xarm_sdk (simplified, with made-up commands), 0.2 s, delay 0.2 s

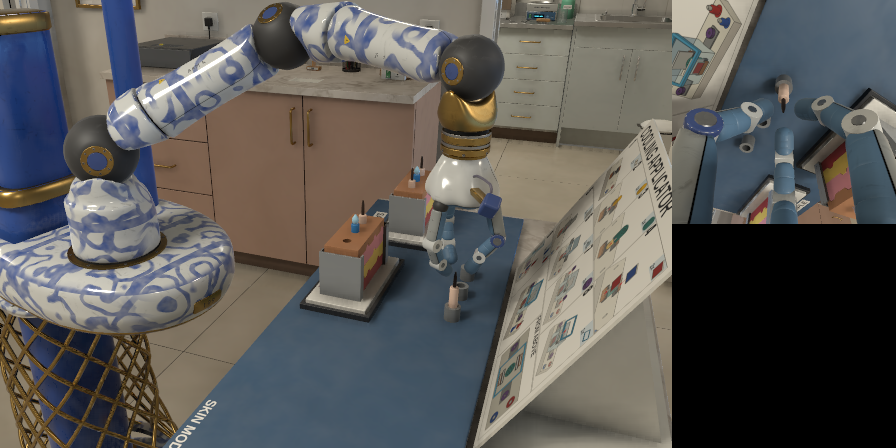R 608 139 99, 1 0 -100, -97 -25 -1, 22, tips 0 -19 146, 16 9 146, -16 10 147. Base. Camera 895 -534 473, -53 74 -41, 81 58 0
arm.set_servo_cartesian([607.5, 138.9, 99.1, -179.6, 0.1, -75.4])
arm.set_gripper_position(131)
arm.move_thumb(0.0, -18.8, 146.4)
arm.move_index(16.5, 9.5, 146.5)
arm.move_middle(-16.5, 9.7, 146.6)
base.move(0.0, 0.0, 0.0)

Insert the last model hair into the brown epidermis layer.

arm.set_servo_cartesian([607.1, 139.7, 77.2, -179.6, 0.1, -75.4])
arm.set_gripper_position(130)
arm.move_thumb(0.0, -17.9, 146.4)
arm.move_index(15.5, 9.1, 146.5)
arm.move_middle(-16.2, 9.8, 146.5)
base.move(0.0, 0.1, 0.0)
